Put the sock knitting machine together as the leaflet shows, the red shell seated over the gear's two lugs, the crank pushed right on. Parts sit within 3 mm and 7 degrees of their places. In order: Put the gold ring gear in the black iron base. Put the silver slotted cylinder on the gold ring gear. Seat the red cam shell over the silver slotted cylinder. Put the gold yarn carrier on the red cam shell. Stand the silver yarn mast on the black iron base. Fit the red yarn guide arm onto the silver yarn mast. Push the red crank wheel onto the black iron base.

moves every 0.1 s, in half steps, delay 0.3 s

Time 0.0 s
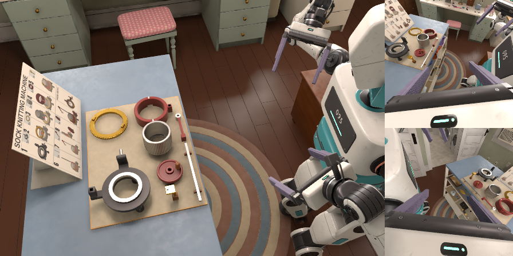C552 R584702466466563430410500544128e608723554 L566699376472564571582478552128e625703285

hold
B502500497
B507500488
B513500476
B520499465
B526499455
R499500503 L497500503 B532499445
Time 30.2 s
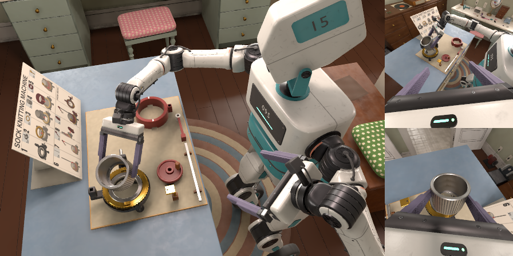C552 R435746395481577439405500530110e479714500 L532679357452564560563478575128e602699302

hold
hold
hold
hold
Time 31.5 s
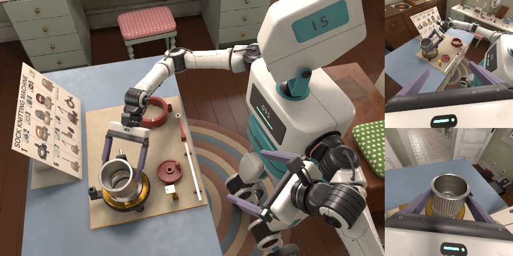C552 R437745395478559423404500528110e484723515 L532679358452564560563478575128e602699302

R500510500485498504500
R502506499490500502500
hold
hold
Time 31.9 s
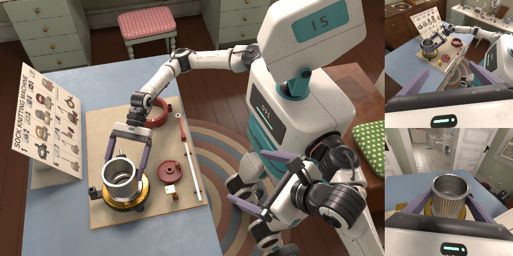C552 R437749396477544413403500526110e489730521 L532679358452564560563478575128e602699302

hold
R503502503503500501500
R505508507506500499500
R505510507
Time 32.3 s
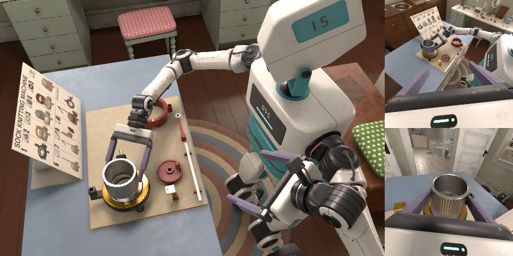C552 R437750396476542412403500526110e489731521 L532679358452564560563478575128e602699302

R502508504
R501510502
R500510500
R502510499
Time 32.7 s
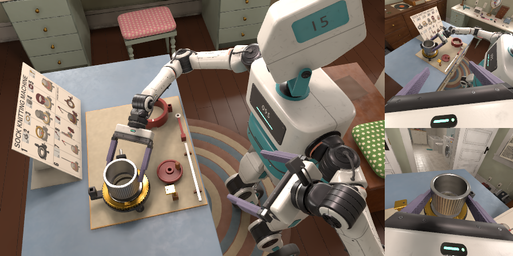C552 R438752397477545414403499526110e489731521 L532679358452564560563478575128e602699302

R501510502
R501510502500500500500
hold
hold
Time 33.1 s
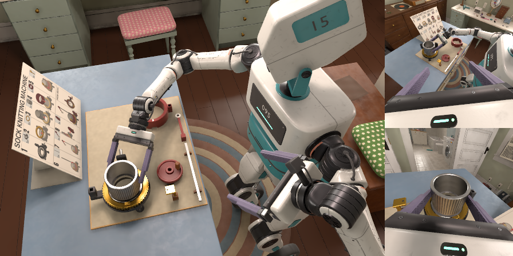C552 R438754397477544413403499526110e490732521 L532679358452564560563478575128e602699302

hold
R500502500501500502518
hold
hold
hold
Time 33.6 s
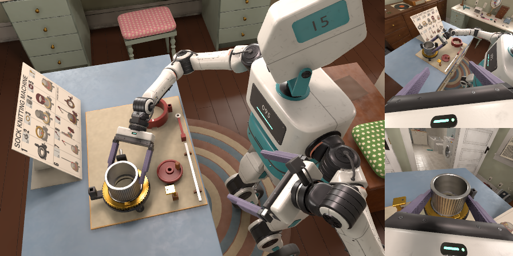C552 R438755397477545413403500526110e490732521 L532679358452564560563478575128e602699302

hold
R500502500
R502496510
R508486529
R512476549
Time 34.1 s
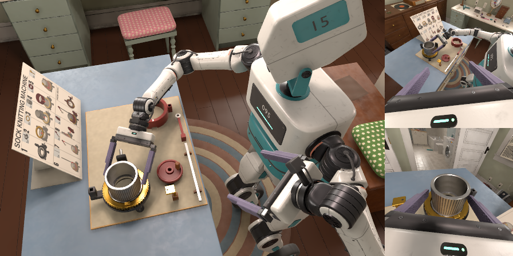C552 R438755397477545414403499526128e490732521 L532679358452564560563478575128e602699302

R514472557
R512470564501502497500
R509468572505506496500
R500470581509512490500
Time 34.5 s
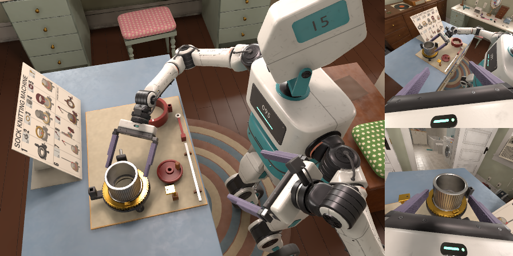C552 R440751407476544414403499526128e493729530 L532679358452564560563478575128e602699302

R494474587514518483500
R494480592518522481460
R499488590520522481460e526454539
R508496584520522481460
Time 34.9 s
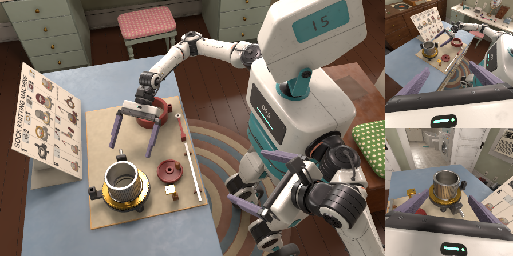C552 R441744424472552419406504535128e499721542 L532679358452564560563478575128e602699302

R518504577519524479460
R527512573519524479460
R532516569520522481460
R537520567520522481460
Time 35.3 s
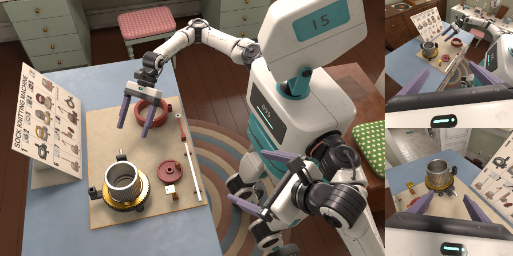C552 R444743445468569435417513554088e505712550 L532679358452564560563478575128e603698302

R539522566519524479460
R539522566519524479471
R539520566520522481500
R539520566520522481500
